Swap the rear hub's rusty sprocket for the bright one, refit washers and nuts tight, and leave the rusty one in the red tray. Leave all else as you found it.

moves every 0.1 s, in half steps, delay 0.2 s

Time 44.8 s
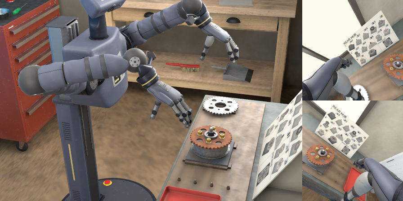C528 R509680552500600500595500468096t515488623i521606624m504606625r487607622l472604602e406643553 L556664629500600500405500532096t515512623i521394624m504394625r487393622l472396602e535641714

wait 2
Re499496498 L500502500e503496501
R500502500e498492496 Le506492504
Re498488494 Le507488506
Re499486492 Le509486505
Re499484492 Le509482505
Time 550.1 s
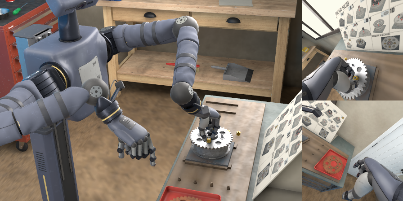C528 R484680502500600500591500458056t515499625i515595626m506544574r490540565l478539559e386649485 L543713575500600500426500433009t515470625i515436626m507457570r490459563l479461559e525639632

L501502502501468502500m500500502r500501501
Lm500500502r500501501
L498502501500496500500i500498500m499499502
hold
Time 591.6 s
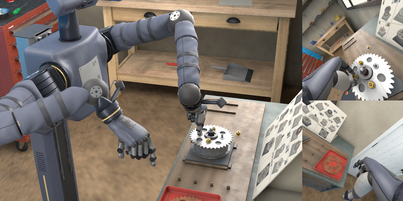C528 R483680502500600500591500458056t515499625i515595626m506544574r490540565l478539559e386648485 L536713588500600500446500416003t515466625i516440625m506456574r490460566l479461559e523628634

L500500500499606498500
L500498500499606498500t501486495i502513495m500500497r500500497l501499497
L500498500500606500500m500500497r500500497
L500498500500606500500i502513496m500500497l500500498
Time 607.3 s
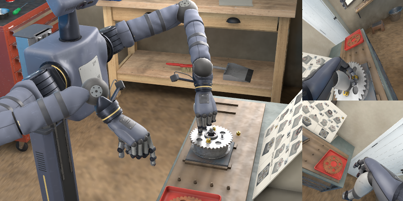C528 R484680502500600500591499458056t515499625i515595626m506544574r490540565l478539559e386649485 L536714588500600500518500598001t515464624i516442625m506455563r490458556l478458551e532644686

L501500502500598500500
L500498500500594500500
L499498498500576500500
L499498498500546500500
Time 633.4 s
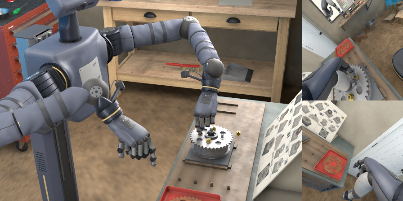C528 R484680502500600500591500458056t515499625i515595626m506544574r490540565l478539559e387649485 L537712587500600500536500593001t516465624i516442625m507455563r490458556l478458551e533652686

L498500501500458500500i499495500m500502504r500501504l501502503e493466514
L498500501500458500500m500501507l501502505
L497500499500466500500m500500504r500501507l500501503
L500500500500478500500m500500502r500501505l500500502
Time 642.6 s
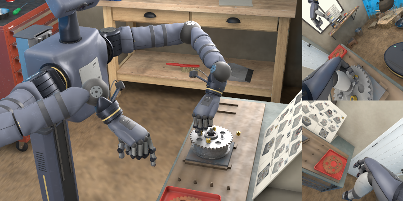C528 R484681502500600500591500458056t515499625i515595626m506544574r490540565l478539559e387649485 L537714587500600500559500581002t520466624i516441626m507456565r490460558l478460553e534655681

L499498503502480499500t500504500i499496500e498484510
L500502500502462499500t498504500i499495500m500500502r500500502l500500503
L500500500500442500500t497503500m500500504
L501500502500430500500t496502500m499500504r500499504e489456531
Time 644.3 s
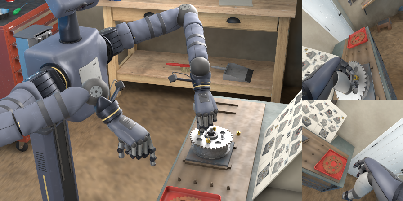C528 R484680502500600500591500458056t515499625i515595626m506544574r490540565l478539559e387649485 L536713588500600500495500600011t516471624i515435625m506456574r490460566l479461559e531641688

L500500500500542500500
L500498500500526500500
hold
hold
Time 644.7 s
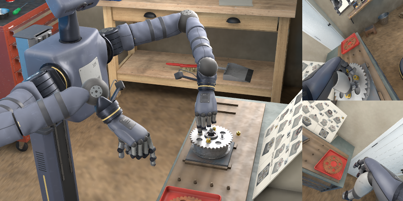C528 R484680502500600500591500458056t515499625i515595626m506544574r490540565l478539559e387649485 L536713588500600500523500597011t516471624i515435625m506456574r490460566l479461559e532648687

hold
L500508500t499497500i500504500
L500514500
L500510500501502502500t500497500i501505500
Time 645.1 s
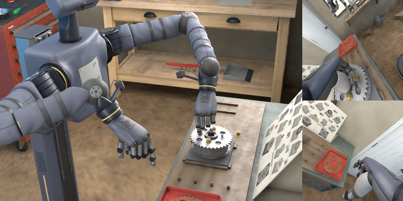C528 R484680502500600500591500458056t515499625i515595626m506544574r490540565l478539559e387649485 L536713588500600500523500597011t516471624i515435625m506456574r490460566l479461559e532648687

Lt500497500i501505500
L500500500500502500500i500505500
L498500501499504498500t500497500i500505500
L498500501500514500500t500501500i500501499e501502497
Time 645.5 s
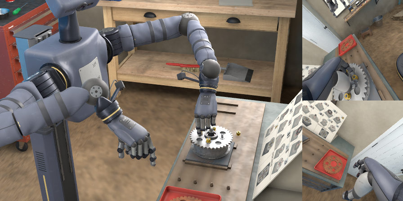C528 R484680502500600500591500458056t515499625i515595626m506544574r490540565l478539559e387649485 L536714588500600500524500597004t515467624i516441626m506456574r490460566l479461559e532649687

L501500502500528500500t501488496i502513495m500500499r500500499l500500499
L501500502500544500500t503476490i505525488m500500497r500500497l500500497
L501500502500556500500t504468485i507533482
L500500500500562500500m500500497r500500497e508520457
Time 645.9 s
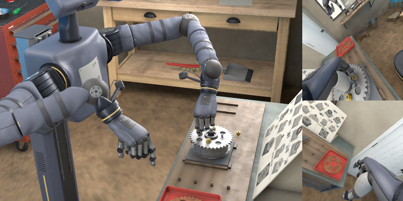C528 R484680502500600500591500458056t515499625i515595626m506544574r490540565l478539559e387649485 L536714588500600500539500592002t515466624i516442625m506456574r490460566l479461559e533652684

L498500501500562500500t501471486m500500497r500500497l501499498
L496500502500552500500i507533482m500500497l501499498
L497500503502536499500t497471487m500500497r500500497l501499498
L497498503502520499500t496471486m500500497r500499497l500500498
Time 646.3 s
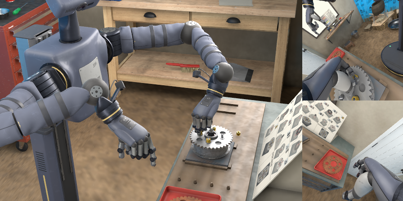C528 R484680502500600500591500458056t515499625i515595626m506544574r490540565l478539559e387649485 L537714587500600499577501564000t521464623i516443625m506456569r490460561l479460555e535656675

hold
Lt495471486m500500497r500499497l500500498
hold
Lt499479489i506528484m500500497r500499498l500499498
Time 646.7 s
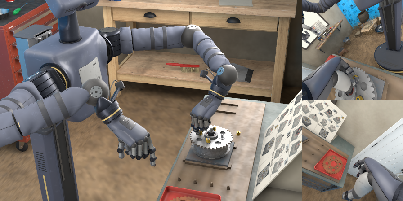C528 R483680502500600500591499458056t515499625i515595626m506544574r490540565l478539559e387649485 L535715588499600500583500556000t520461622i517446624m506456566r490459559l478460553e535657673

Lt498481490
L512494497t497489495i504520490m500500501r500500501l500500501
L513488499t494507502i501501498m500500504r500501504l501502505
Lt493519505i499489501m500501509r500501508
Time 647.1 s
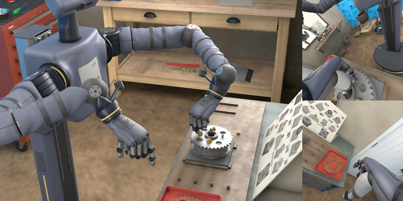C528 R483680502501600500591499458056t515499625i515595626m506544574r490540565l478539559e387649485 L535714588499600500583500556000t522451619i517448624m506456563r490459556l478459551e535657673

L511496500500494500500t493520506i498487502l501501506
L504500500500478500500
L500502500500460500500t497509502m500500502r500500502e497488534
L498498501500444500500t499502500m500500502r500500502l500500502
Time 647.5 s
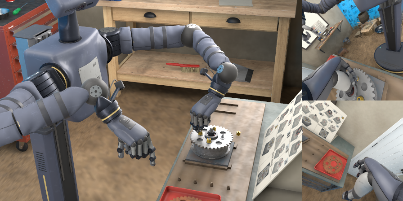C528 R484680502500600500591500458056t515499625i515595626m506544574r490540565l478539559e387649485 L537713588500600500578500562008t516469624i515436625m507457572r490460564l479461558e535656674

L498498501499432498500
L500498500499434498500e490472548
L500498500498446501500
L500500500498462501500
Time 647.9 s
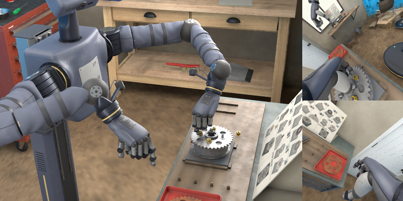C528 R484680502500600500591500458056t515499625i515595626m506544574r490540565l478539559e387649485 L536713588500600500548500588010t515471624i515435626m507457574r490460566l479461560e533651684

L500500500500476500500e495478509
L500500500500488500500
L498500501500496500500
hold
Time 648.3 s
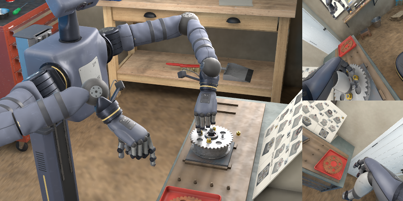C528 R484680502500600500591500458056t515499625i515595626m506544574r490540565l478539559e387649485 L536713588500600500523500597010t515471624i515435626m507457574r490460566l479461560e532647687

hold
L500496500
L500488500
L500476500
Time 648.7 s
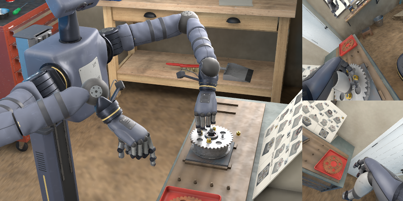C528 R484680502500600500591500458056t515499625i515595626m506544574r490540565l478539559e387649485 L536712588500600500523500597010t515471624i515435626m507457574r490460566l479461560e532647687

L503468501
L515462509
L530464520
L548476532
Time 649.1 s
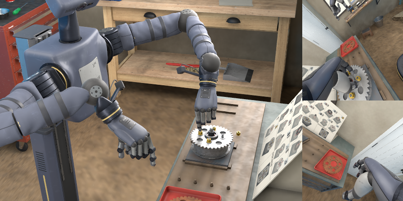C528 R484680502500600500591500458056t515499625i515595626m506544574r490540565l478539559e387649485 L538706588500600500523500597010t515471624i515435626m507457574r490460566l479461560e531645688

L565492542e496510521
L577500548e495508519
L581506553
L581518553
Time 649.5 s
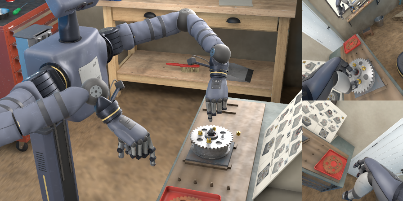C528 R484680502500600500591500458056t515499625i515595626m506544574r490540565l478539559e387649485 L553703598500600500523500597010t515471624i515435626m507457574r490460566l479461560e530646693

L578530552
L572546546
L562560539
L547570530e505530487
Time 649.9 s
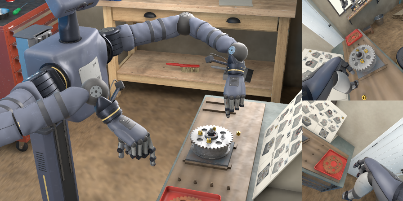C528 R484680502500600500591499458056t515499625i515595626m506544574r490540565l478539559e387649485 L568709608499600500523500597010t515471624i515435626m507457574r490460566l479461560e531653694

L536572524
L521566515
L509554507
L503536501
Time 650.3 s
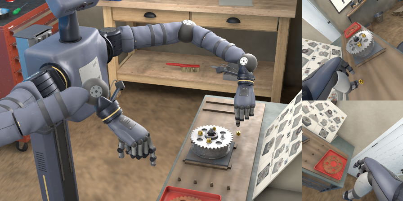C528 R484680502500600500591500458056t515499625i515595626m506544574r490540565l478539559e387649485 L576726613499600500523500597010t515471624i515435626m507457574r490460566l479461560e532660691

L502520499
L500508500
hold
hold
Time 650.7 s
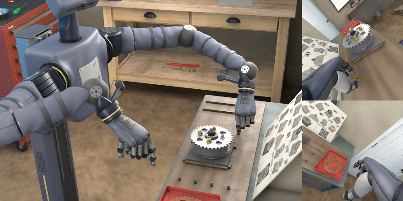C528 R484680502500600500591500458056t515499625i515595626m506544574r490540565l478539559e387649485 L576730613500600500523500597010t515471624i515435626m507457574r490460566l479461560e532663690

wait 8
L498502501
L498506501
L498512501
L498516501
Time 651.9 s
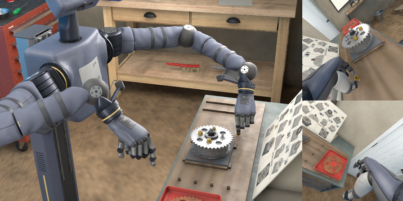C528 R484680502500600500591500458056t515499625i515595626m506544574r490540565l478539559e387649485 L576731614500600500523500597010t515471624i515435626m507457574r490460566l479461560e532663691

L498514501
L498510501500498500500
hold
L500502500
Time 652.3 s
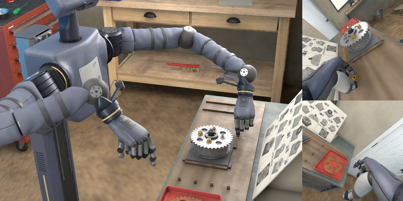C528 R484680502500600500591500458056t515499625i515595626m506544574r490540565l478539559e387649485 L576733614500600500522500597010t515471624i515435626m507457574r490460566l479461560e532665691

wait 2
Lt500496500i501505500
Lt500495500i501506500
Lt500495500i501506500
Lt500496500i500506500
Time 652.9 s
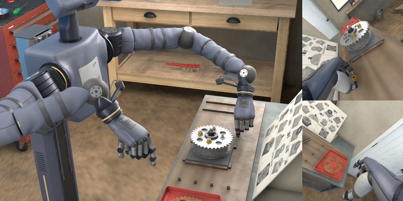C528 R484680502500600500591500458056t515499625i515595626m506544574r490540565l478539559e387649485 L576733614500600500522500598008t515470624i515437626m507457574r490460566l479461560e531665691

Lt500496500i500506500
Lt500498500i500504499
Lt501493498i502508497m500500498r500500498l500500498
Lt501487495i502513494m500500497r500500497
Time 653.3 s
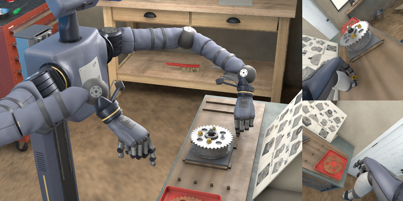C528 R484680502500600500591500458056t515499625i515595626m506544574r490540565l478539559e387649485 L576733614500600500522500597003t515467625i516442627m507457574r490460566l479461560e531665691

Lt501485494i502514494m500500497l501500497
Lt501484495i502515495m500500497r500500497
Lt502485495m500500497r500500497l501499497
Lm500500497r500500497
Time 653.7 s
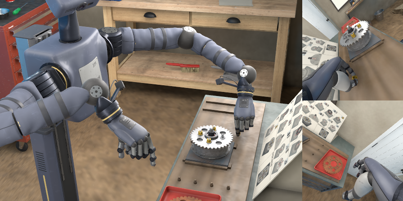C528 R484680502500600500591500458056t515499625i515595626m506544574r490540565l478539559e387649485 L576734614500600500522500597001t515465624i516443625m507456571r490460564l479461557e531665691

Lm500500497r500500497l500500498
Lm500500497r500500497l500500498
L500496500
L500490500m500500497r500499497l500499498
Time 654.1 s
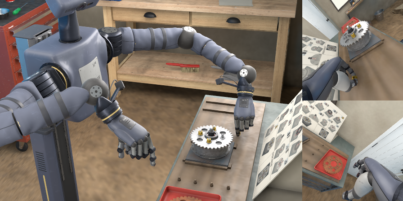C528 R484680502500600500591500458056t515499625i515595626m506544574r490540565l478539559e387649485 L576734614500600500522500598001t515465624i516443626m507456568r490460560l479460555e531665691

L499476498e501480502
L498462496500498500500
L494446492500490500500m500499498r499499499l500499499
L489434483500482500500
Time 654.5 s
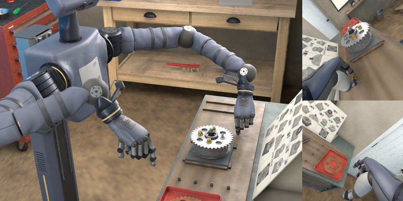C528 R484680502500600500591500458056t515499625i515595626m506544574r490540565l478539559e387649485 L576730613500600500522500598001t515465624i516443626m507456565r490459557l479459552e532661691

L481426471500476500500
L472426460500472500500r500498499l500500499e495448509
L466432449500468500500e496440500
L462440440500466500500
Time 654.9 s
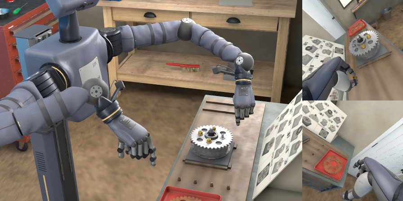C528 R484680502500600500591500458056t515499625i515595626m506544574r490540565l478539559e387649485 L573716609500600500508500600002t515465624i516443626m507455563r490458556l478458552e530652694

L457454434500466500500
L454470428500466500500
L454486428500470500500
L457498434498474501500e501454445
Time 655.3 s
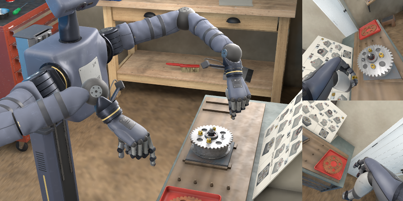C528 R484680502500600500591500458056t515499625i515595626m506544574r490540565l478539559e387649485 L564704595500600500483500598002t515465624i516443626m507455563r490457556l478458551e530640689

L466514449498480501500
L476524464500486500500
L486528482501492502500
L495526493
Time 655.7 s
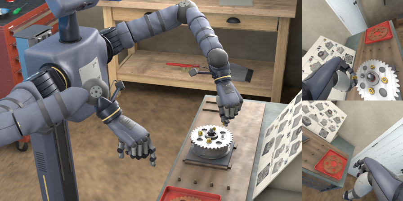C528 R484680502500600500591500458056t515499625i515595626m506544574r490540565l478539559e387649485 L556705582500600500466500594002t515465624i516443626m507455563r490457556l478458551e531634679

L500518500498498501500
L500510500
hold
hold
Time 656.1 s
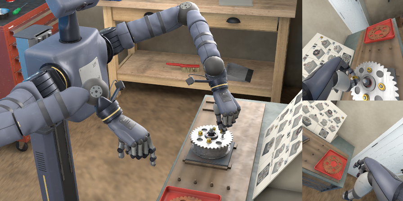C528 R484680502500600500591500458056t515499625i515595626m506544574r490540565l478539559e387649485 L555710581500600500463500593002t515465624i516443626m507455563r490457556l478458551e531635677

hold
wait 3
L503502501
hold
L502506499
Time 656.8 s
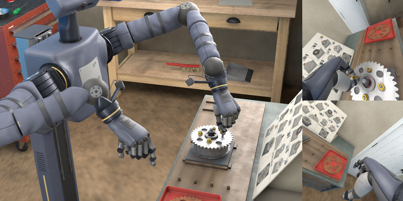C528 R484680502500600500591500458056t515499625i515595626m506544574r490540565l478539559e387649485 L555710581500600500463500593002t515465624i516443626m507455563r490457556l478458551e531635677

L502510499
L500512500502500499500
L498510501
L498508501
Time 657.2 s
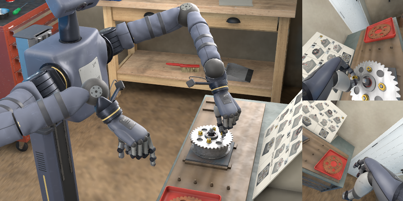C528 R484680502500600500591500458056t515499625i515595626m506544574r490540565l478539559e387649485 L555712581500600500463500593001t515465624i516443626m507455563r490457556l478458551e532636677

L500506500500504500500
L500502500500520500500
L500500500500540500500
L500502500500558500500e513574510
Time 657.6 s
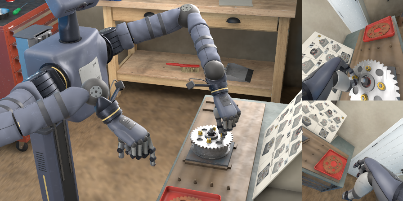C528 R484680502500600500591500458056t515499625i515595626m506544574r490540565l478539559e387649485 L555713580500600501469500595002t515465624i516443626m507455563r490457556l478458551e532638677

L501500502500570500500e513594501
L501500502500580500500
L501502502500588500500
L501502502500594500500
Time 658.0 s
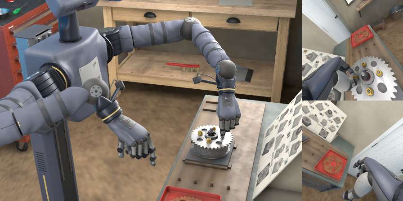C528 R484680502500600500591500458056t515499625i515595626m506544574r490540565l478539559e387649485 L555713581500600501527499596002t516465624i516443626m507455563r490457556l478458551e535655677

L503500501500596500500e500524409
L503500501500598500500
L503502501500600500500e482498381
L503502501502596499500
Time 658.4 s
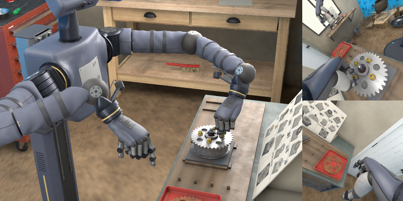C528 R484680502500600500591499458056t515499625i515595626m506544574r490540565l478539559e386649485 L555713581500600499578501562001t516465624i516443626m507455563r490457556l478458551e535661659

L502500499503588497500
L502500499503574497500
L503500501504556498500
L503500501504536498500t500486496i503516494
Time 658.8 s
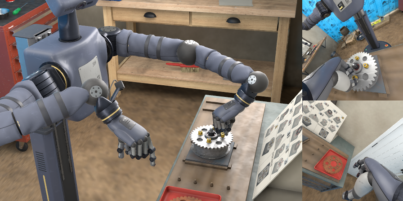C528 R484680502500600500591500458056t515499625i515595626m506544574r490540565l478539559e386649485 L555713581499600499600501502001t516465624i516443626m507455563r490457556l478458551e528660635

L503500501503516497500
hold
hold
L502496499t500493498i501508497
